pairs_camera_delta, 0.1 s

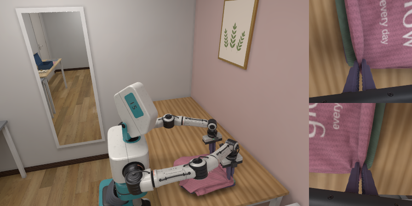R 482 472 1253, 14 88 45, 97 -22 13, 7. L 430 376 1460, 13 89 44, -97 21 -14, 7. Base. Camera 1050, -3 -90 -43

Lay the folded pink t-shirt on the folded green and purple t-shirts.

R: position x=+2 y=-1 z=+1 rotation rx=+0.1 ry=+0.2 rz=-0.4 grip=+15 | L: position x=+2 y=+0 z=+2 rotation rx=+0.1 ry=+0.2 rz=-0.4 grip=+29 | base forward=+0 left=+0 turn_left=+0.0
